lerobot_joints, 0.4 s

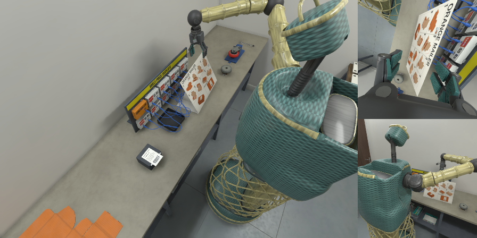R joints 127 57 62 111 -66 -93 -47, 640 -309 1184, -15 -3 -99, 98 10 -15, 80. Torso joints 710. Base. Camera 133 654 1912, 35 -48 -81, -84 -55 -4
{"j1.pos": 126.6, "j2.pos": 56.8, "j3.pos": 61.7, "j4.pos": 110.8, "j5.pos": -65.7, "j6.pos": -93.4, "j7.pos": -47.2, "grip.pos": 71, "t1.pos": 710.2, "forward.pos": 0.0, "left.pos": 0.0, "turn_left.pos": 0.0}

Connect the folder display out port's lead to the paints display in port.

{"j1.pos": 130.8, "j2.pos": 61.3, "j3.pos": 63.0, "j4.pos": 118.4, "j5.pos": -69.1, "j6.pos": -90.4, "j7.pos": -43.2, "grip.pos": 71, "t1.pos": 710.6, "forward.pos": 0.0, "left.pos": 0.0, "turn_left.pos": 0.0}
